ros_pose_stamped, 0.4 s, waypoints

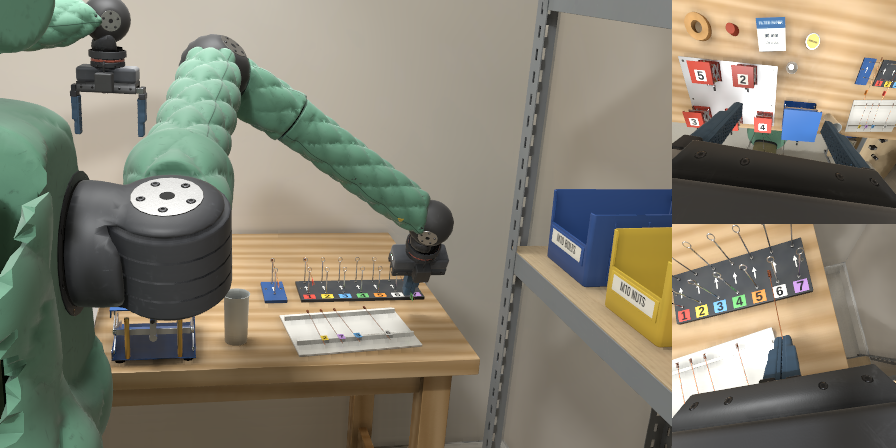R 803 -630 66, 50 7 -86, 13 -99 0, 0. L 811 -18 379, 0 0 -100, 0 -100 0, 110. Camera -747 -374 711, 95 -6 -31, -4 -100 5
right_pose: {position: {x: 0.8030, y: -0.6297, z: 0.0662}, orientation: {x: -0.964, y: -0.063, z: -0.259, w: 0.017}}
right_gripper: {position: 0.0000}
left_pose: {position: {x: 0.8112, y: -0.0181, z: 0.3794}, orientation: {x: -1.000, y: 0.000, z: 0.001, w: 0.001}}
left_gripper: {position: 0.1100}

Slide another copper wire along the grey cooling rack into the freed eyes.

right_pose: {position: {x: 0.7959, y: -0.5604, z: 0.0674}, orientation: {x: -0.964, y: -0.063, z: -0.258, w: 0.017}}
left_pose: {position: {x: 0.8108, y: -0.0175, z: 0.3800}, orientation: {x: -1.000, y: 0.000, z: 0.001, w: 0.001}}
